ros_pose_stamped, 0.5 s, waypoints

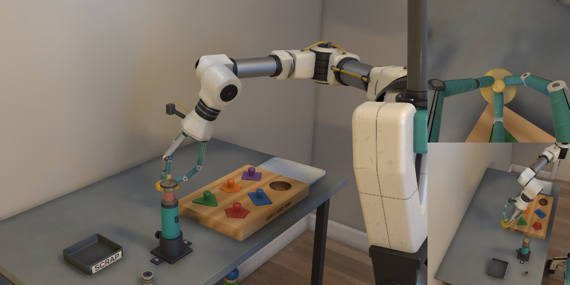R 623 -6 878, 43 24 -87, 3 -97 -25, 15, tips 0 -13 198, 12 7 199, -13 7 199. Base. Camera -184 850 1425, 57 -74 -36, -80 -61 0
pose: {position: {x: 0.6233, y: -0.0057, z: 0.8778}, orientation: {x: -0.967, y: 0.014, z: -0.223, w: 0.126}}
gripper: {position: 0.0154}
thumb: {thumb_x: 0.0000, thumb_y: -0.0134, thumb_z: 0.1983}
index: {index_x: 0.0119, index_y: 0.0075, index_z: 0.1989}
middle: {middle_x: -0.0129, middle_y: 0.0073, middle_z: 0.1987}
base: {forward: 0.0000, left: 0.0000, turn_left: 0.000}

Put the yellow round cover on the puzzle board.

pose: {position: {x: 0.5335, y: -0.1161, z: 0.8776}, orientation: {x: -0.968, y: 0.020, z: -0.217, w: 0.127}}
gripper: {position: 0.0006}
thumb: {thumb_x: 0.0000, thumb_y: -0.0055, thumb_z: 0.1963}
index: {index_x: -0.0001, index_y: -0.0015, index_z: 0.1939}
middle: {middle_x: 0.0001, middle_y: 0.0013, middle_z: 0.1937}
